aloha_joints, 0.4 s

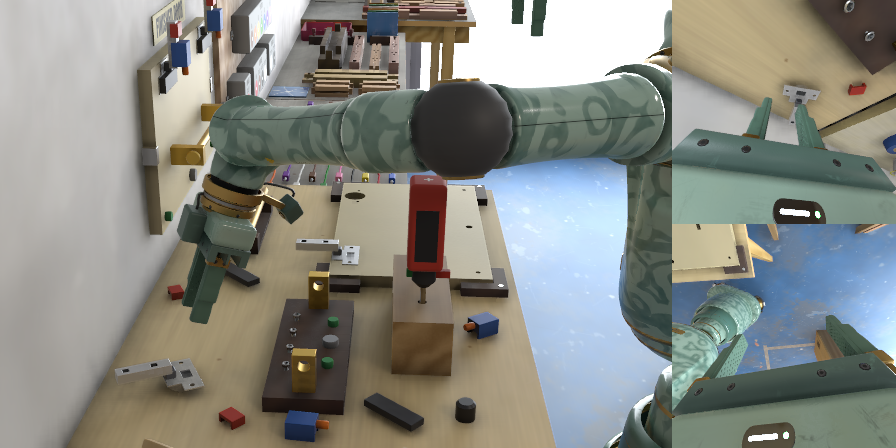R joints 124 65 -86 105 -130 145 -48, 439 -344 280, -1 1 -100, 57 -82 -1, 110. L joints 121 68 -123 90 -126 83 -131, 540 514 82, 21 27 -94, -75 66 2, 34. Torso joints 272. Base. Camera -78 1306 593, 44 -81 -38, -88 -48 0
[2.109, 1.187, -2.151, 1.572, -2.206, 1.456, -2.281, 0.31, 2.158, 1.128, -1.496, 1.838, -2.269, 2.533, -0.837, 1.00, 0.272, 0.000, 0.000, 0.000]

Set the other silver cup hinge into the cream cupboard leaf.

[2.068, 1.239, -2.126, 1.489, -2.240, 1.379, -2.288, 0.34, 2.165, 1.128, -1.497, 1.839, -2.270, 2.538, -0.840, 1.00, 0.270, 0.000, 0.000, 0.000]
